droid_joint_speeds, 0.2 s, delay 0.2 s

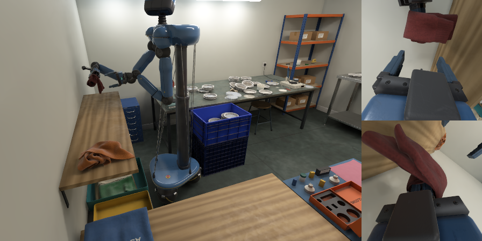R joints -2 35 87 69 -97 168, 620 6 1279, 5 93 -37, -67 31 68, 8. L joints -34 -9 141 -35 -59 -62, 500 61 1287, 98 -8 -17, -17 -3 -98, 87. Torso joints 840. Base. Camera 363 1708 1676, -24 -87 -44, -96 27 -2

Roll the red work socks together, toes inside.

[0.00, 0.00, 0.00, 0.00, 0.00, 0.00, 0.99, -0.04, 0.18, -0.18, -0.03, -0.01, 0.40, 0.11, 0.000, 0.000, 0.000, 0.00]
